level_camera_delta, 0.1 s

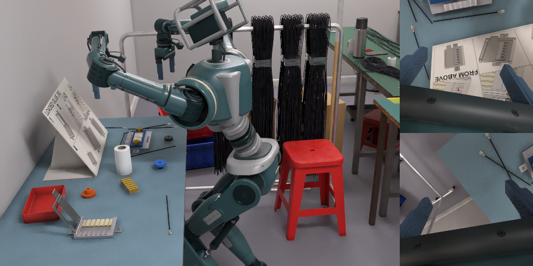R -172 593 2086, 0 100 0, -37 0 -93, 110. L -400 585 1836, 0 100 0, -37 0 -93, 110. Base. Camera 1598, -2 39 92, 100 4 0

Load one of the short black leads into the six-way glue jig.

R498513494500492500460 L500511512500498500460 B500500500
